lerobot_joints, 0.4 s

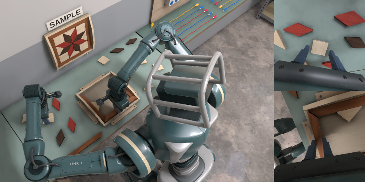R joints 118 -1 -104 106 -66 71 9, 295 78 43, -1 -1 -100, 100 0 -1, 20. L joints 90 61 -83 92 -90 97 -86, 485 353 36, 0 0 -100, -89 45 0, 61. Torso joints 251. Base. Camera -122 422 1051, 36 -40 -84, -67 -74 6
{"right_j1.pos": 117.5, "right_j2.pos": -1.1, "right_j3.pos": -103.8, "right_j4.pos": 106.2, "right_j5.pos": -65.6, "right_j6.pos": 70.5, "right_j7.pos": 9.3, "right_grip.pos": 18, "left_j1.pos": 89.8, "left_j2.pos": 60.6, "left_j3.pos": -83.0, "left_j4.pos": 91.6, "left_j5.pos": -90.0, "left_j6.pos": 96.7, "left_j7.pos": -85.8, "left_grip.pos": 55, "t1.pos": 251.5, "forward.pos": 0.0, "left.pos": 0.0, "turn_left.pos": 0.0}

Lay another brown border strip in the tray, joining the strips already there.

{"right_j1.pos": 117.0, "right_j2.pos": -2.0, "right_j3.pos": -105.8, "right_j4.pos": 106.4, "right_j5.pos": -66.6, "right_j6.pos": 68.4, "right_j7.pos": 9.7, "right_grip.pos": 11, "left_j1.pos": 87.8, "left_j2.pos": 60.8, "left_j3.pos": -83.6, "left_j4.pos": 92.0, "left_j5.pos": -91.0, "left_j6.pos": 94.4, "left_j7.pos": -85.8, "left_grip.pos": 55, "t1.pos": 253.3, "forward.pos": -0.1, "left.pos": 0.0, "turn_left.pos": 0.0}
